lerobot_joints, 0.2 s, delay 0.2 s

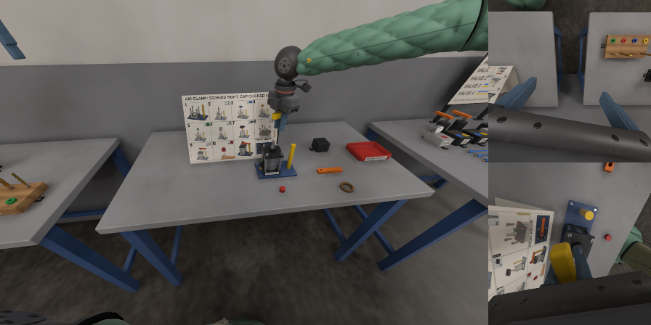R joints 124 31 -118 107 -65 74 115, 719 -64 204, 0 0 -100, -77 -64 0, 17. L joints 12 121 2 100 123 -99 10, 545 656 448, 0 0 -100, 0 100 0, 110. Torso joints 574. Base. Camera 144 13 502, 76 8 -65, 10 -99 0
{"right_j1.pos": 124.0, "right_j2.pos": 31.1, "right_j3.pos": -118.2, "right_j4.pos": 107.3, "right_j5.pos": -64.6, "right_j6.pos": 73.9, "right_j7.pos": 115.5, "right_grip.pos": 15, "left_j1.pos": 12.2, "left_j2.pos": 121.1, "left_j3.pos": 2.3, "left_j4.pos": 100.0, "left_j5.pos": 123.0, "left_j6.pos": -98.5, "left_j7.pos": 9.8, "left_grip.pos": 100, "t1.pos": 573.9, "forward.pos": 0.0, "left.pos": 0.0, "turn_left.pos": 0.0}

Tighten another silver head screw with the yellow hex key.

{"right_j1.pos": 118.9, "right_j2.pos": 32.3, "right_j3.pos": -111.1, "right_j4.pos": 107.2, "right_j5.pos": -68.4, "right_j6.pos": 78.8, "right_j7.pos": 64.8, "right_grip.pos": 1, "left_j1.pos": 12.2, "left_j2.pos": 121.1, "left_j3.pos": 2.3, "left_j4.pos": 100.0, "left_j5.pos": 123.0, "left_j6.pos": -98.5, "left_j7.pos": 9.8, "left_grip.pos": 100, "t1.pos": 573.8, "forward.pos": 0.0, "left.pos": 0.0, "turn_left.pos": 0.0}
